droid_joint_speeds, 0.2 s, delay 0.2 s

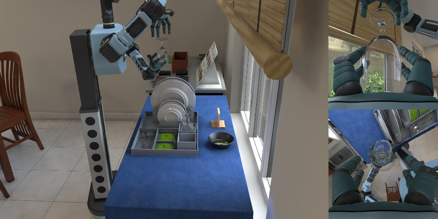R joints 130 4 -89 83 -51 98 34, 343 68 1284, 0 0 -100, -66 -75 1, 94, tips 19 -55 131, 19 55 131, -19 55 131, -19 -56 131. L joints 25 58 -80 121 46 66 76, 343 70 1150, 39 -59 71, -83 -55 0, 62, tips 19 37 131, 19 -41 131, -19 -40 131, -19 38 131. Torso joints 783. Base. Camera 194 -1646 1591, 8 90 -42, 99 -10 -4

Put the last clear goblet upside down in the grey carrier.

[-0.14, 0.04, -0.11, 0.26, -0.13, -0.23, 0.10, 0.15, 0.000, 0.000, 0.000, 0.000, 0.000, 0.000, 0.000, 0.000, 0.000, 0.000, 0.000, 0.000, 0.00, 0.00, 0.00, 0.00, 0.00, 0.00, 0.00, 0.58, 0.000, 0.000, 0.000, 0.000, 0.000, 0.000, 0.000, 0.000, 0.000, 0.000, 0.000, 0.000, 0.000, 0.000, 0.000, 0.00]
